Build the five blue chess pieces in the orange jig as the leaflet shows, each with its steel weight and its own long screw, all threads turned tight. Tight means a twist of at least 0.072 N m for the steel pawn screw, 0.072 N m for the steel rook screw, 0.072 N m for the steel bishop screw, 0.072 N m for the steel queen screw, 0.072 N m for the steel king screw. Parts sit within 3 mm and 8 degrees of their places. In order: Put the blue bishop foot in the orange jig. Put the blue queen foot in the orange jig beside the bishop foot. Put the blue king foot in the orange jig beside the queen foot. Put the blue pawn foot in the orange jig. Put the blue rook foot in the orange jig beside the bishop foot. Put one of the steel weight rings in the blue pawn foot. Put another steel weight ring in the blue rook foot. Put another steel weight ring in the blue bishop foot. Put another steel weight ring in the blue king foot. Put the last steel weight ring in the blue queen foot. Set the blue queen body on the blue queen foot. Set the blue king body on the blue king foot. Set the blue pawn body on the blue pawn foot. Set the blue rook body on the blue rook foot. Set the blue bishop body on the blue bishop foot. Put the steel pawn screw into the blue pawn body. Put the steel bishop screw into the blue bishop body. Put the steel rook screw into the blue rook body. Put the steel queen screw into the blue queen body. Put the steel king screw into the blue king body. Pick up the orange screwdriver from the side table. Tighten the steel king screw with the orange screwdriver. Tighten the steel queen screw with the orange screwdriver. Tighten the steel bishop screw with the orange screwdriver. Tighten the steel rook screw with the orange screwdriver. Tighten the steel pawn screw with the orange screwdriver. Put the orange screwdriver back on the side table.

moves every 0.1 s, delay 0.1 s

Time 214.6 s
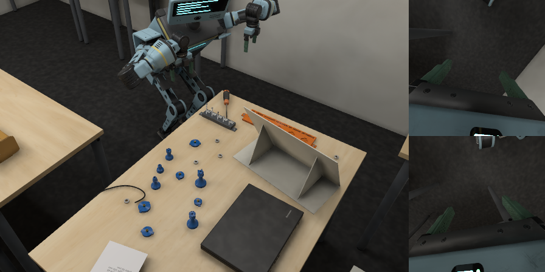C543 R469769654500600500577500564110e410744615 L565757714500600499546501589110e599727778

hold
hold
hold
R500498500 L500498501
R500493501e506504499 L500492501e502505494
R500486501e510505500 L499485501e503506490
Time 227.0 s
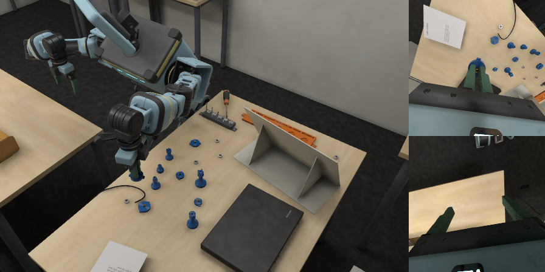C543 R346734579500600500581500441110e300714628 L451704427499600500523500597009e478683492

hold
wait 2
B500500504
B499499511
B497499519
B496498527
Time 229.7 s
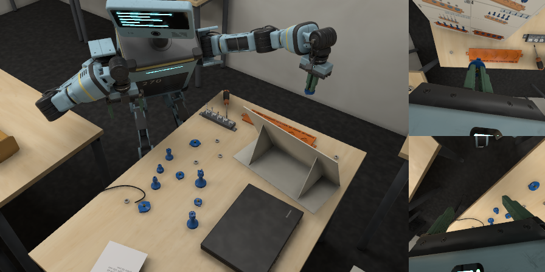C543 R423734534500600500592500538110e356714520 L607704544500600500429500571009e566682600

B493496558
B493496552
B494497545
B496497538
B497498531
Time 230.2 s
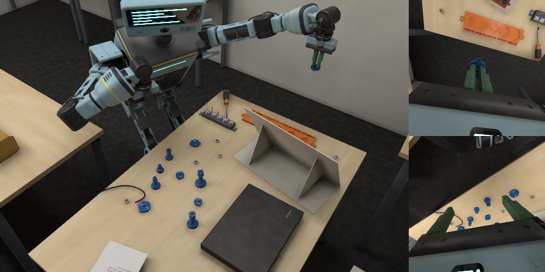C543 R442734535500600500582500557110e380714508 L620704585500600499416500554009e568682630

B497498524
B498499517
B499500509
hold
hold
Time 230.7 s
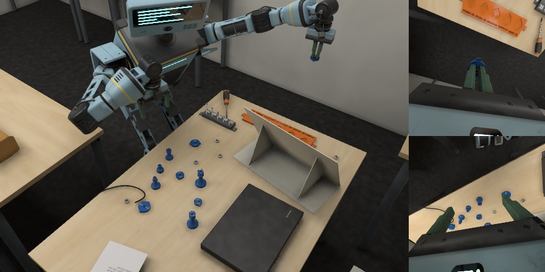C543 R449734537500600500577500564110e390714504 L623704601500600500412500547009e567682642

hold
hold
hold
hold
L497507496500501500500
L492515492500502500500
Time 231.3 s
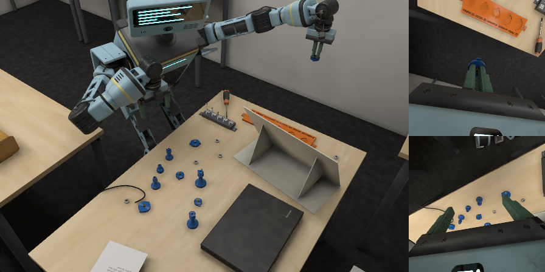C543 R450734537500600500577500564110e390714504 L623704600500600500412500547009e567682642

L486527487500503500500
L481537482500505500500
L478543479500506501500
L477544478499506501500
L477544478499506501500
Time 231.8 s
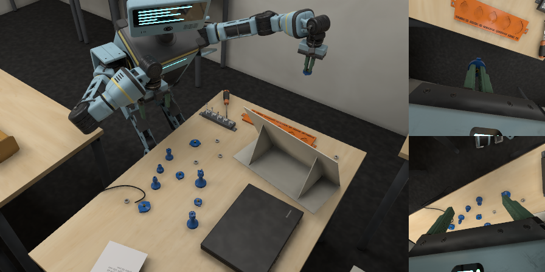C543 R450734537500600500577500564110e390714504 L615720592500600501416500554009e573692651

L477544479500506501500
L477544478500505500500
L477543478500505500500
L477543478500506501500
L478544478499506501500e500515489
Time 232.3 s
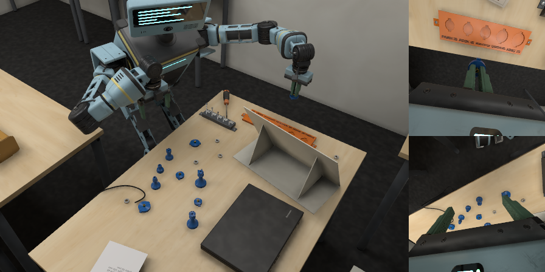C543 R450734537500600500577500564110e390714504 L602745580500600500422500562009e576703651

L478544479499506500500
L479543480500505500500
L484541484500504500500
L490537490
L495527496499501500500
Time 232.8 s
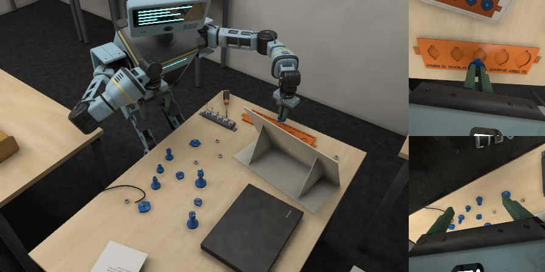C543 R450734537500600500577500564110e390714504 L591769569500600501429499570009e575712644

L498517499
L500508500
hold
hold
hold
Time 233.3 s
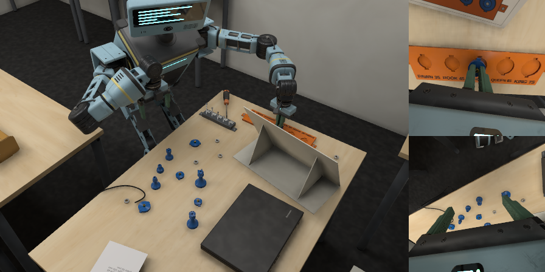C543 R450734537500600500577500564110e390714504 L590777568500600500429500571009e575716643

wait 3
L499501501500497500500
L498502502500494500500
L498505503500493500500
L498507503500494500500
L498507501501496500500
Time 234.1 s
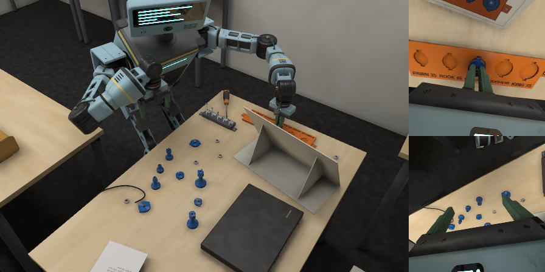C543 R450734537500600500577500564110e390714504 L589779569500600500423500564009e575717644

L499507500
L500506500500500500500
L500505500
hold
hold
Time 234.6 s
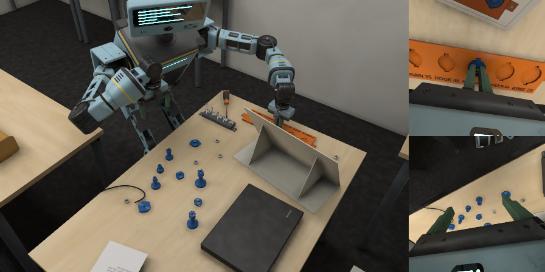C543 R450734537500600500577500564110e390714504 L589782569500600500422500563009e575718644

hold
hold
L500501500500500500517
L500500500
hold
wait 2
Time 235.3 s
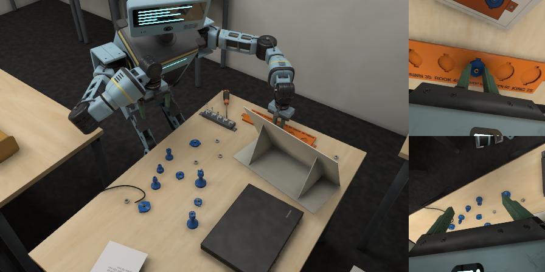C543 R450734537500600500577500564110e390714504 L589782569500600500422500563026e575718644

hold
L500492500
L498483501500501500500
L488475504500506500500
L476474508500513500500
L464482512500521500500e503487513
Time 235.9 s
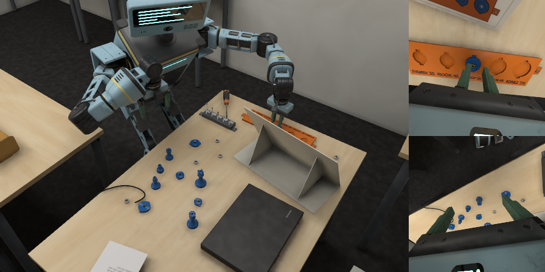C543 R450734537500600500577500564110e390714504 L585774570500600500426500568026e576716645

L454495515500526500500
L450500514500528500500
L449502511501528501500
L450501505501528501500
L450501499501529501500
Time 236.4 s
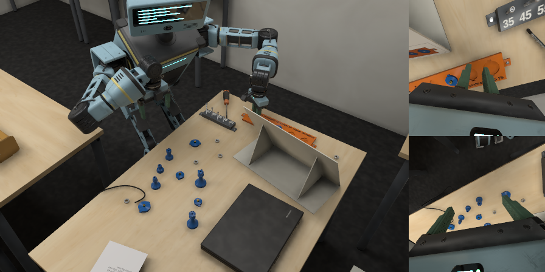C543 R450734537500600500577500564110e390714504 L560771576501600500468500595026e577712651

L451501492500529501500
L452501486500528500500e491497469
L453500481500528500500e487495463
L454499477500528501500
L455499475500528501500
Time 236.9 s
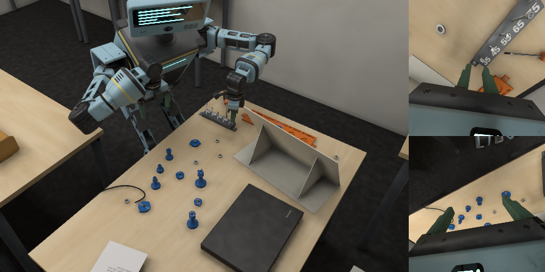C543 R450734537500600500577500563110e390714504 L533771569501600500523500597026e573712637

L454500474500528500500
L454500474500527500500
L454500474500527500500
L455500474500528500500
L455500475499528501500e467499466
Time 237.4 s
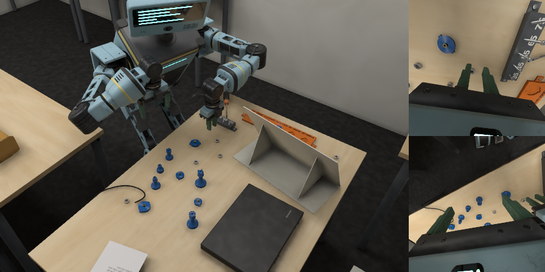C543 R450734537500600500577500564110e390714504 L508771554500600500569499572026e559713614

L460503478499524501500
L468506482499519500500
L481509489500511500500
L493510496500504500500
L499507499
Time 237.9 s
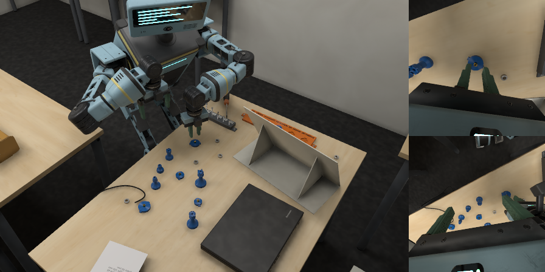C543 R449734537500600500577500564110e390714504 L491774544500600500590500544026e544714600

L500503500
hold
hold
hold
L501505499
L501510498
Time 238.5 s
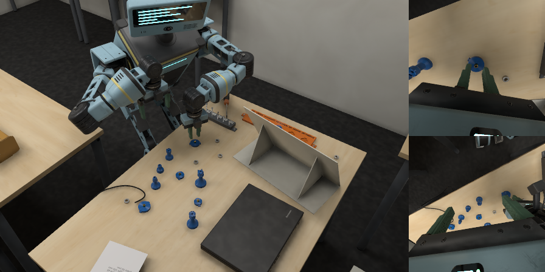C543 R450734537500600500577500564110e390714504 L491775544500600500590500544026e544715599

L501515497
L501517497
L501514498
L501508499
L500504500
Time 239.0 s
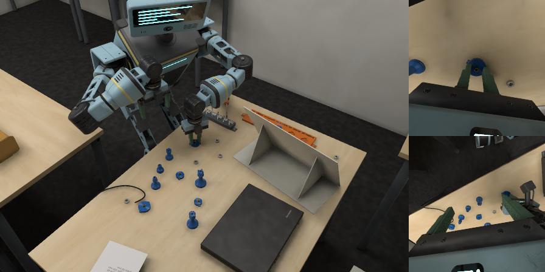C543 R450734537500600500577500564110e390714504 L492783543500600500590500544026e543719599

hold
hold
L500501500500501500474
hold
hold
hold
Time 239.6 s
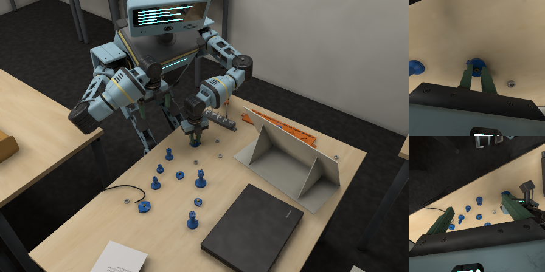C543 R450734537500600500577500564110e390714504 L492783543500600500590500543012e543720599

hold
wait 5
L500493500
L501484501500499500500
L507472503500497500500
L515466506500495500500
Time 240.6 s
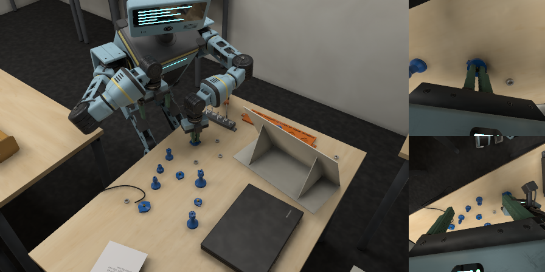C543 R450734537500600500577500564110e390714504 L492780543500600500590500543008e543718599

L528473512500492500500
L541486517501488500500
L547495519501486501500
L548499520500486500500e531495534
L548500520500485500500
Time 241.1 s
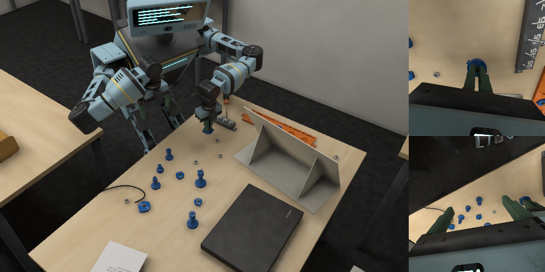C543 R450734537500600500577500564110e390714504 L509769550500600500581500559008e556712611

L548499520500485500500
L548500520501485500500
L549500520501485500500
L549500520500486499500
L548500520500486499500
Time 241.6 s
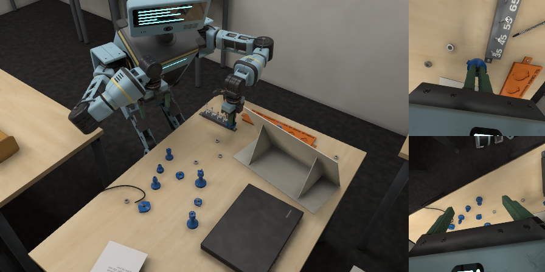C543 R450734537500600500577500564110e390714504 L536769562499600500561500580008e570712631

L548500520500485500500
L548500519500485500500e510497532
L548500519500486500500
L547502519500486500500
L539510516501488500500
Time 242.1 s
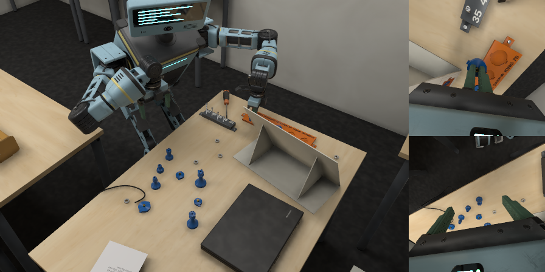C543 R450734537500600500577500564110e390714504 L562769573500600500536501593008e576712649

L528517511501491499500
L515518506500495499500
L505513502
L501507500
hold
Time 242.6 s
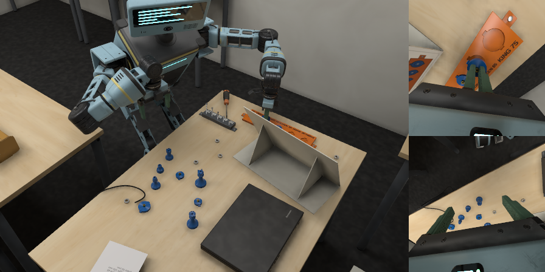C543 R450734537500600500577500564110e390714504 L575776579500600500523500597008e578715655

hold
hold
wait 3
L499505500
L499509499
L499510499500499500500
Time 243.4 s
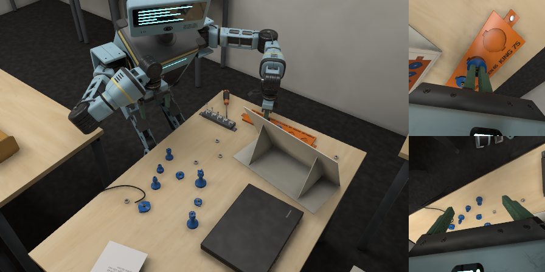C543 R450734537500600500577500564110e390714504 L575778579500600500523500597008e578716655

L500509500
L500508500
L500506500
hold
hold
L500504500500499500500
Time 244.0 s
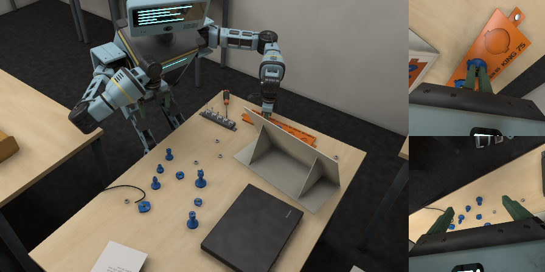C543 R449734537500600500577500564110e390714504 L575781578500600500522500598008e578718655

L500504500500498500500
hold
L500504501
L499504501500501501500
L499504501500504501500
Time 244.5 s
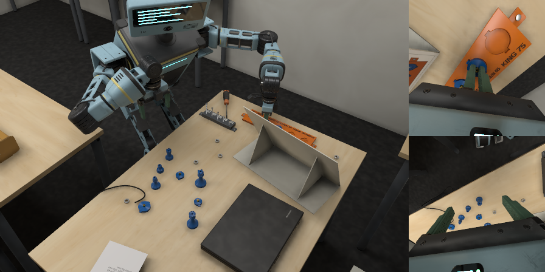C543 R449734537500600500577500564110e390714504 L575781578501600500521500598008e578718655

L498504500
L499502499501502500500
L499501500500500500500
L499501500500498500500
L499501500500498500500
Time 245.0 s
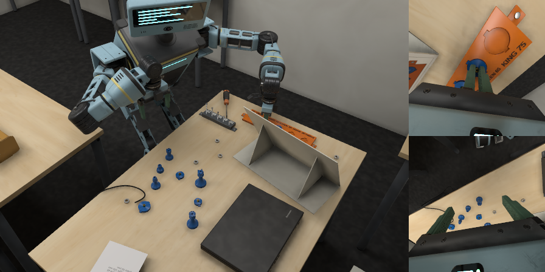C543 R450734537500600500577500564110e390714504 L575782579500600500524500597008e578718655

hold
hold
L499501500500500501517
hold
hold
hold
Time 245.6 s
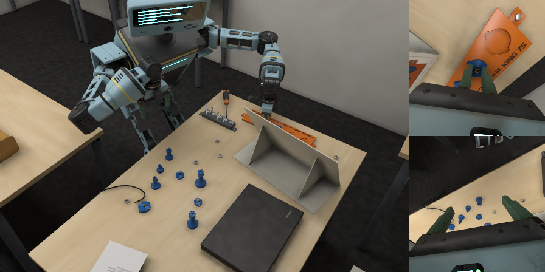C543 R449734537500600500577500564110e390714504 L575782578500600500523500597026e578718655

hold
hold
R500503493500503500460e493497501 L501493500
R499507485500506500460e483494502 L501484500
R498512473500510500460e475491504 L500470500e500484500
R498517463500514500460e471488506 L499461500
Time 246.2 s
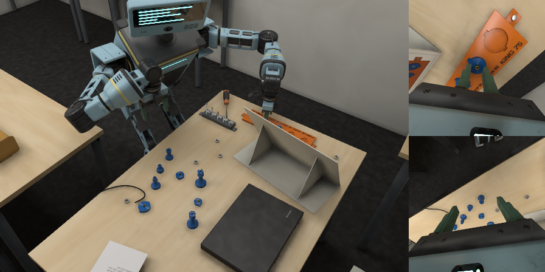C543 R449736532500600500581500558081e387713505 L575777579500600500523500597025e578717655

R497519456500517500460e472491506 L500459500
R497520454499518500467e480498505 L501465500
R498521454499518500500 L501475500
R498521454499518499500 L500484500
R498522454500519500500 L499494500
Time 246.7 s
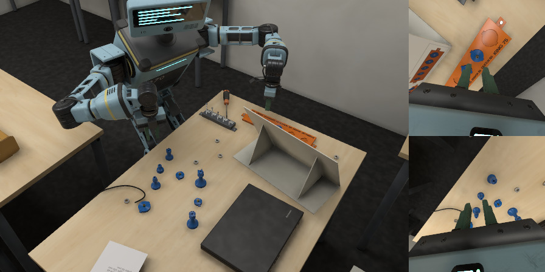C543 R448747508500600501596500529026e375711507 L575759579500600500523500597025e577708655

R498521454500519500500
R499521454499518500500
R498521454499518500500
R498522454499518500500
R498522455499518500500
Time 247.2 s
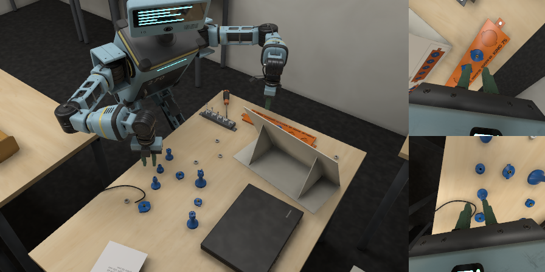C543 R446759482500600501600500494026e375716507 L575758579500600500523500597025e577708655

R499521455499518499500
R499521455499518499500
R499519460499516500500e520504496
R500517467500513500500e519502497
R501514480500508500500
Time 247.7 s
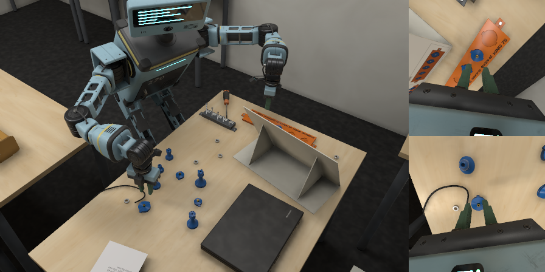C543 R445769459500600500593500463026e384719505 L575758578500600500523500597025e577708655

R501511492499504500500
R501506498
hold
hold
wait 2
R497502499
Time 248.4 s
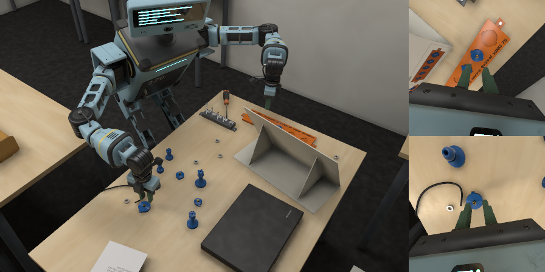C543 R445773455500600500591500457026e387721505 L575758579500600500523500597025e577708655

R494503497
R493504497
R494504498
hold
hold
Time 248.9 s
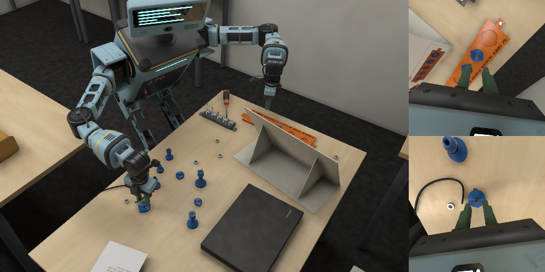C543 R442775454500600500590500457026e386721505 L575758579500600500523500597025e577708655

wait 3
R500504500
R500510500
R500515500
R500517500
R500513501
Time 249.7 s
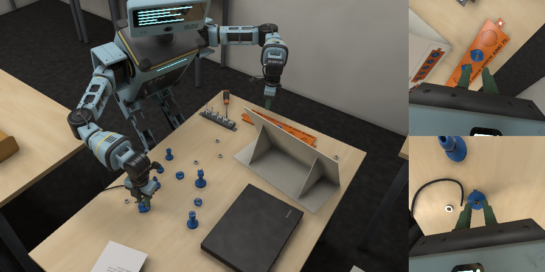C543 R442779454500600500591500457026e386723505 L575758579500600500523500597025e577708655

R500508500
R500503500
hold
hold
R500501500501500500474
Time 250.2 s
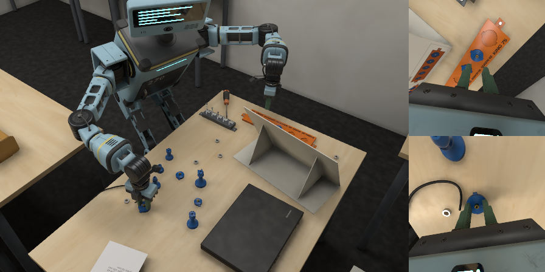C543 R442783454500600499591500457026e386724505 L575758579500600500523500597025e577708655

R500500500
R499500500500500500500
hold
hold
hold
R500495500
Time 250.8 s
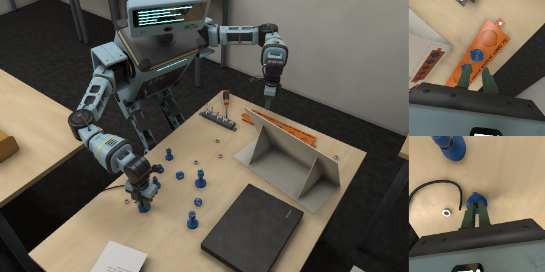C543 R442782454500600500591500458009e386724505 L575758579500600500523500597025e577708655

R500487500
R500476500
R500468500
R500463499
R500462499
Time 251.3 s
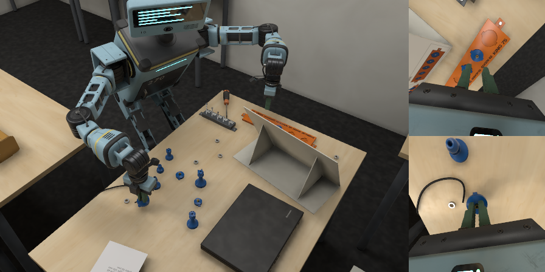C543 R442771454500600500591500458009e385721505 L575758579500600500523500597025e577708655

R500465500
R500471500
R500480500
R500489500
R501495500
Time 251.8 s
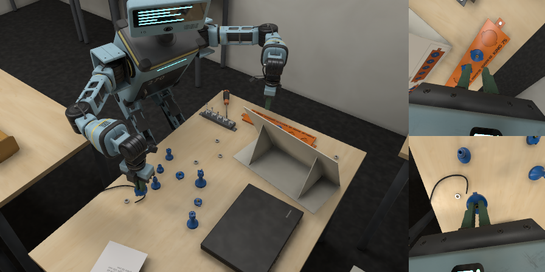C543 R442756454500600500591500458009e386714505 L575758579500600500523500597025e577708655

hold
R500500500
hold
B500500501
B500503510
B501509527
R502499501499500501500 B502515545
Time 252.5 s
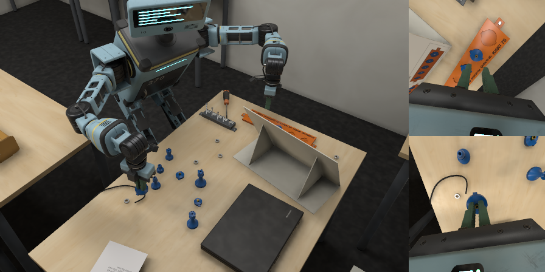C543 R444755454501600500591499459009e389714504 L576758580500600500522500598025e577708657

L503501502 B502518556
B502519559
B501517554
B501513541
B501508524
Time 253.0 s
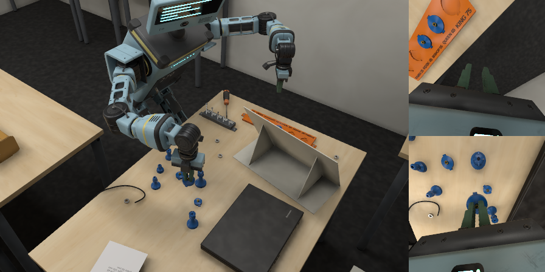C543 R489755466500600500597500477009e425714504 L594758616500600500502500600025e579708691

hold
hold
hold
hold
hold
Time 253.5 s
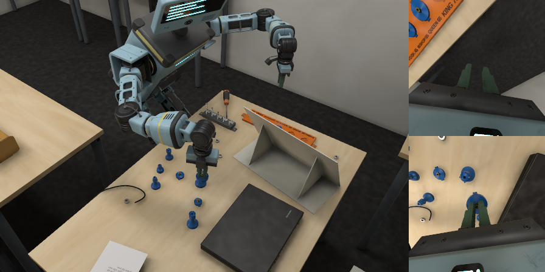C543 R498755469500600500598500481009e432714505 L596758623500600500498500600025e579708698

hold
hold
R501500509
R502499519500501500500
R503499534500503500500
